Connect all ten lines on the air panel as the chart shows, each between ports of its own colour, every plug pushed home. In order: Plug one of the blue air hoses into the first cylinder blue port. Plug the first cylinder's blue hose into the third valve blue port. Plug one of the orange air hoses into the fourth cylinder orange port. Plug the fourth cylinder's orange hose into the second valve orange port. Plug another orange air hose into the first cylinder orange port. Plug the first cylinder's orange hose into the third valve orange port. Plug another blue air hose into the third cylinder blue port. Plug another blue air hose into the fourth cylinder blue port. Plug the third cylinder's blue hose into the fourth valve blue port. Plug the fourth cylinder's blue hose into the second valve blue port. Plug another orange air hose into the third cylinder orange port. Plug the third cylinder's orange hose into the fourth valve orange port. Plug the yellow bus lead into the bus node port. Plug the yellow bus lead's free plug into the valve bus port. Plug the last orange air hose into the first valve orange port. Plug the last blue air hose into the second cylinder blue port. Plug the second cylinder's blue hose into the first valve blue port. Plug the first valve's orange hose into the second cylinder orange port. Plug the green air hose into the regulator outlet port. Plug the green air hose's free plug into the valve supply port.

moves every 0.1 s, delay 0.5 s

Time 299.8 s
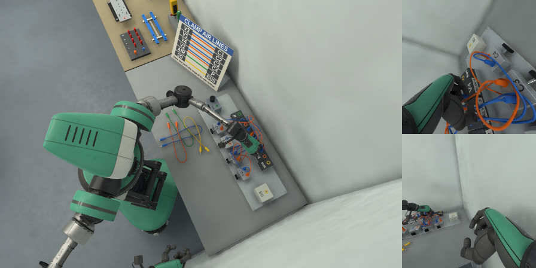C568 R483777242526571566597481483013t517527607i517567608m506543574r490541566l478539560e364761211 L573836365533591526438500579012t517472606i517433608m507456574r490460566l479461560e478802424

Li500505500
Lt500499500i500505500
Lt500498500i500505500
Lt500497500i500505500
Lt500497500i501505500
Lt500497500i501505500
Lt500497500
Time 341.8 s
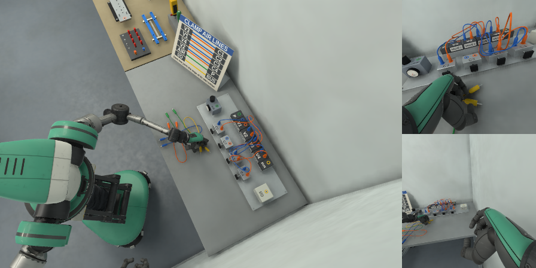C568 R443777232514571569598481500013t517527607i517567608m506543574r490541566l478539560e331761180 L504856371523592467418500443013t517473606i517433608m506457574r490460566l479460560e393819406

L500500500
Li500500501
L500500500
hold
hold
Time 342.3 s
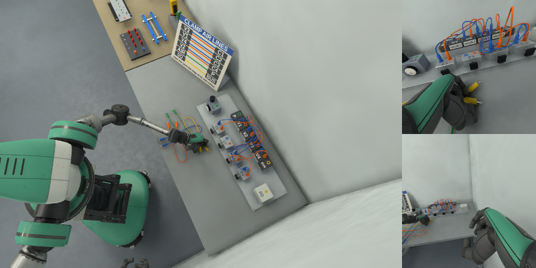C568 R443777232514571569598481500013t517527607i517567608m506543574r490541566l478539560e331761180 L504859371523592467418500443013t517473606i517434607m506457574r490460566l479460560e393820406

hold
Lt500499500
Lt500495500i500505500
hold
Lt500496500i500505500
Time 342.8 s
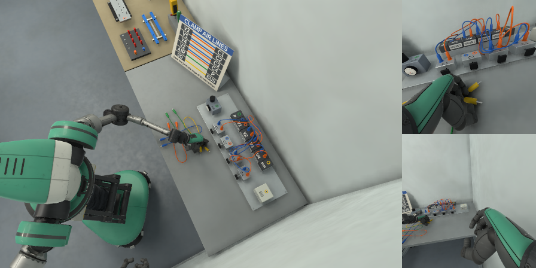C568 R443777232514571569598481500013t517527607i517567608m506543574r490541566l478539560e331761180 L504859371524592467418501443013t517473606i518434607m506457574r490460566l479460560e393820406

Li500505500
Li501505500
Lt500498500i500502500
Lt500497500i500499500
Lt500500499i500501500
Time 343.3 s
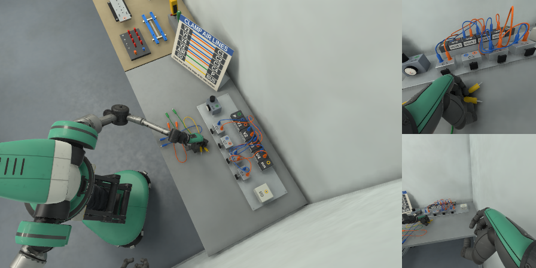C568 R443777232514571569598481500013t517527607i517567608m506543574r490541566l478539560e331761180 L504859371523592467418501443008t517469607i518437608m506457574r490460566l479460560e393820406

Lt501492495i502509496m500500498r500499499l500500498
Lt502485491i503516491m500500497r500500497
L500501500t503479488i504520487m500500497l501500497
Lm500500497r500500497
Lt502479487m500500497r500500497l501499498
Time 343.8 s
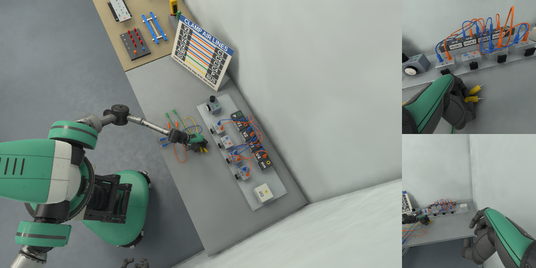C568 R443777232514571569598481500013t517527607i517567608m506543574r490541566l478539560e331761180 L504859371523592467418500443003t517467607i518441607m506457574r490460566l479460560e393820406

Lt502478486i504520486m500500497r500500497l501500498
Lm500500497r500500497l500500498
hold
Lt502478485i504521486m500500497r500499497l500500498
hold
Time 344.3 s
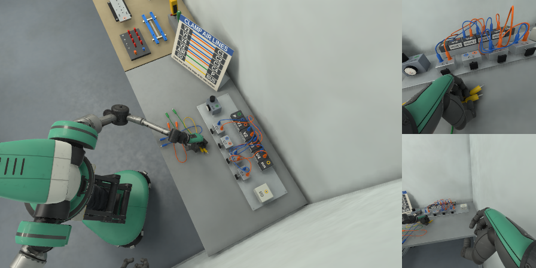C568 R443777232514571569598481500013t517527607i517567608m506543574r490541566l478539560e331761180 L504859371524592467418501443001t518465607i519443608m506456570r490460563l479460557e393820406

Lm500500497l500499498
hold
Li504521485m500499498r499499499l500499499
L500499500
L500497500
